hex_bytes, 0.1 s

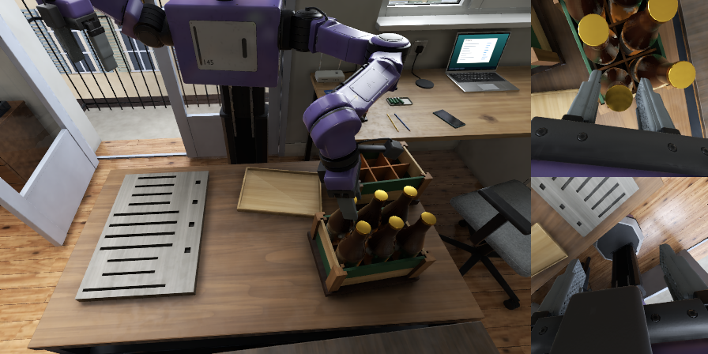R -392 257 585, 0 100 0, -90 0 43, 94. L 183 450 322, 36 92 -13, -36 1 -93, 44. Base. Camera 669, 0 75 66, 100 0 0

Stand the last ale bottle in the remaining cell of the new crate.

8008008008008008000008517FE72D800800800894800800800
